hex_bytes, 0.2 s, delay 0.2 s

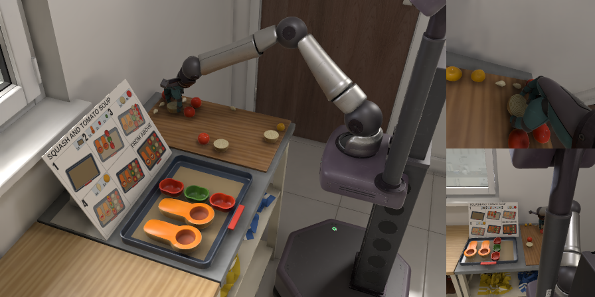R -174 1042 1544, 0 100 0, -62 0 78, 31, tips 15 14 124, 15 77 125, 6 43 72, -10 40 65, -21 39 58. Base. Camera 1080, 1 63 78, 100 -1 0

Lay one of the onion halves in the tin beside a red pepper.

8C36B36CD800800800D698008008008047F48038008007F48017FF7F07F98017EC800800800
